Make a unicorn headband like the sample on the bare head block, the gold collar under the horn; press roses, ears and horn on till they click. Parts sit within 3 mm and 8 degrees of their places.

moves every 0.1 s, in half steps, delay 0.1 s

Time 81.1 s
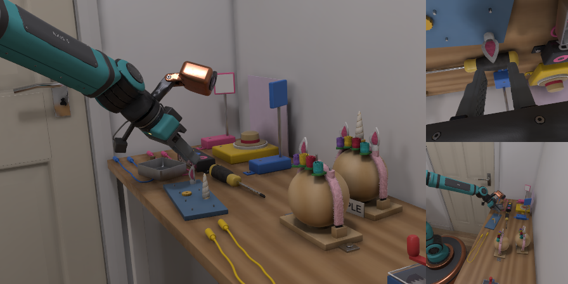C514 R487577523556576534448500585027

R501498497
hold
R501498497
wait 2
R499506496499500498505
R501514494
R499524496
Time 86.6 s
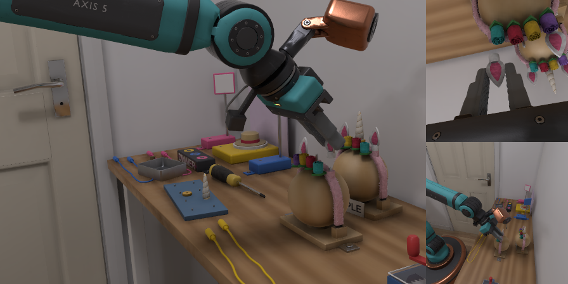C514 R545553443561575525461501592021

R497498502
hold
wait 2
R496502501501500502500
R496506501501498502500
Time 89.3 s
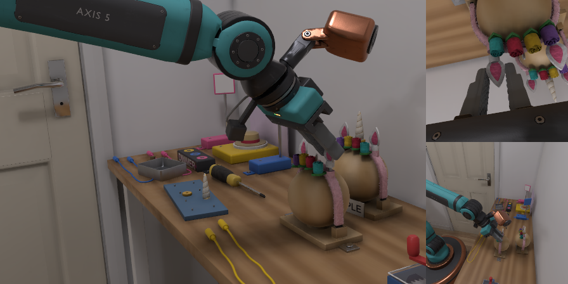C514 R545557444560576526460500592021

R499502498
hold
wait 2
R498500501
R500502500
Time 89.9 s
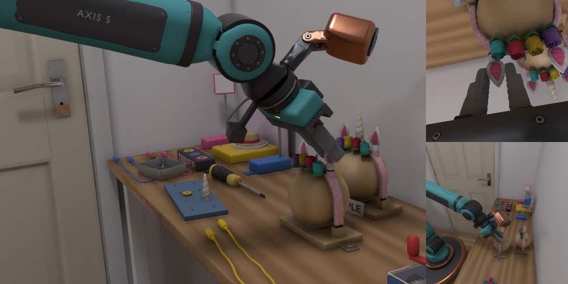C514 R545558444560576526460500592021

R500504500
R500504500
R497504499
hold
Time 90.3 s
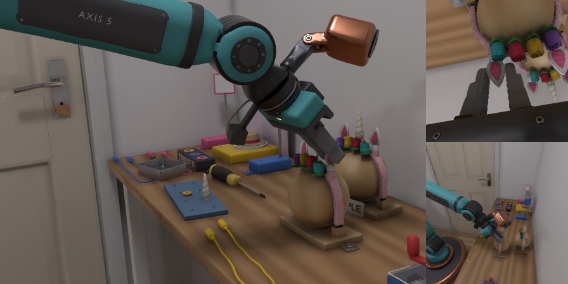C514 R545558444560575526460500592021

hold
R498500501
R498496501
R498492501
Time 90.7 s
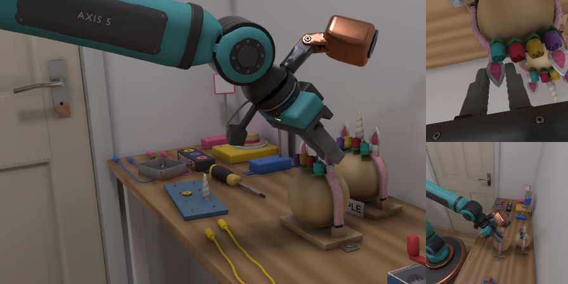C514 R545558444560575526460500592021

R497490499
R497488499
hold
hold
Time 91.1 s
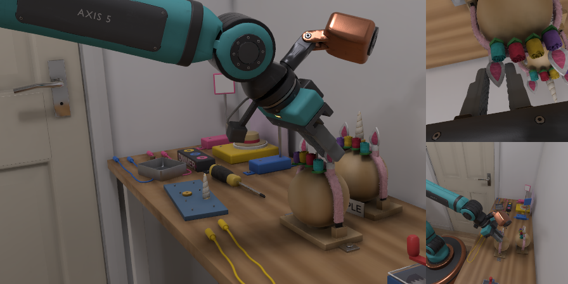C514 R545557444560576526460500592021

hold
R497500499499500503500
R497502499498500504500
R499504498
R500506500499500503500
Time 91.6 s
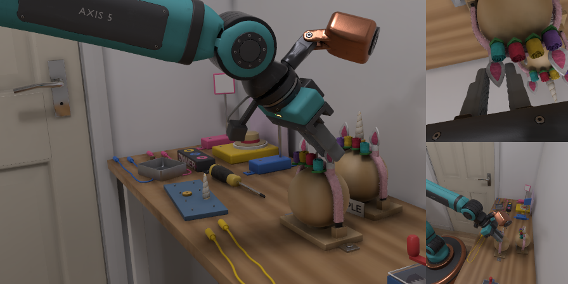C514 R545558444559577525460500592021

hold
R497500499
hold
hold
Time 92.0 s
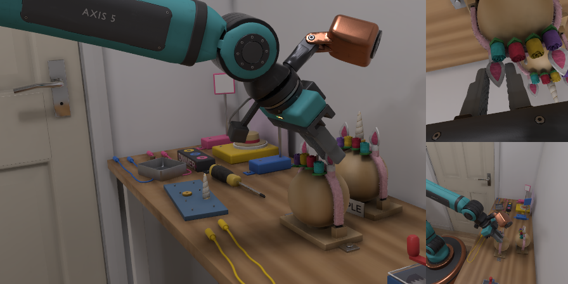C514 R545558444558577525460500592021

hold
R497498499500500500510
R497498499500500500506
hold
hold
